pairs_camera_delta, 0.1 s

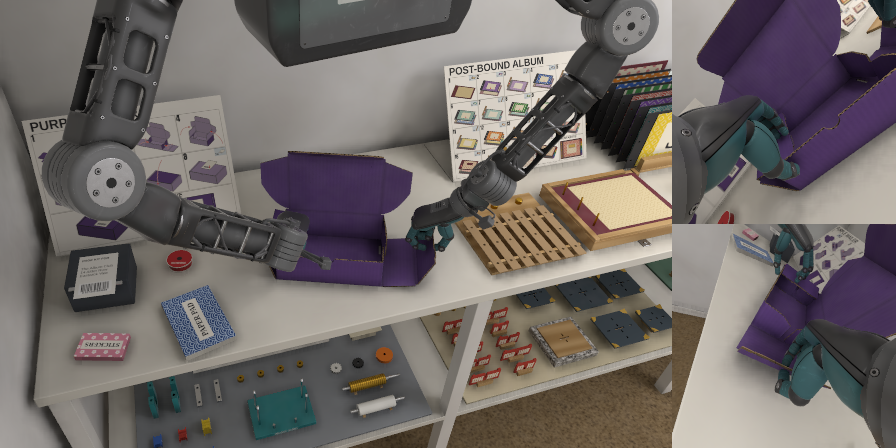R 197 58 1247, -3 75 66, -98 -16 13, 0, tips 17 35 107, 19 52 107, 7 43 66, -10 41 59. L -88 52 1199, -13 51 85, -16 84 -52, 50, tips 15 -12 124, 21 -75 125, 4 -78 125, -13 -71 122. Base. Camera 908, 3 -75 -66

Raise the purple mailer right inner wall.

R: position x=+1 y=+0 z=+0 rotation rx=-0.1 ry=+0.2 rz=-0.1 thumb thumb_x=+2 thumb_y=+16 thumb_z=-9 index index_x=+3 index_y=-13 index_z=-8 middle middle_x=+0 middle_y=+0 middle_z=-2 ring ring_x=+0 ring_y=+1 ring_z=-3 | L: position x=-1 y=+2 z=+1 rotation rx=-0.3 ry=-0.1 rz=-0.2 grip=-2 thumb thumb_x=+0 thumb_y=-2 thumb_z=+0 index index_x=+0 index_y=+0 index_z=+0 middle middle_x=+0 middle_y=+3 middle_z=-1 ring ring_x=+0 ring_y=+0 ring_z=+0 | base forward=+0 left=+0 turn_left=+0.0
